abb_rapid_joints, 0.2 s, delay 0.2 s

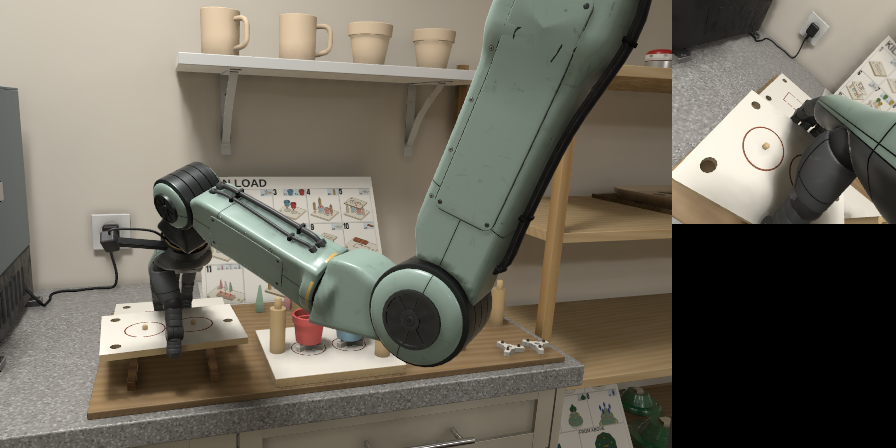R joints 19 11 97 -21 -79 35, 595 -235 82, 0 0 -100, 57 -82 -1, 115, tips 21 -25 140, 27 140 139, 5 140 140, -17 139 137. Torso joints 825. Base. Camera 176 490 426, 21 -96 -20, -97 -22 4
MoveAbsJ [18.7,11.4,97.4,-21.4,-78.7,35.1], vmax, fine, tool0;
g_MoveTo 115.2;
Set_thumb [20.5,-24.8,140.2];
Set_index [27.1,139.7,139.1];
Set_middle [5.3,139.8,140.4];
Set_ring [-16.6,139.5,137.3];
Set_torso [824.7];
Set_base [0.0,0.0,0.0];

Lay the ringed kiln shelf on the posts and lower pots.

MoveAbsJ [25.9,11.2,106.0,-1.6,-80.5,2.2], vmax, fine, tool0;
Set_thumb [18.6,-4.8,146.3];
Set_index [27.1,128.4,143.4];
Set_middle [5.4,132.8,142.1];
Set_ring [-15.6,133.5,139.3];
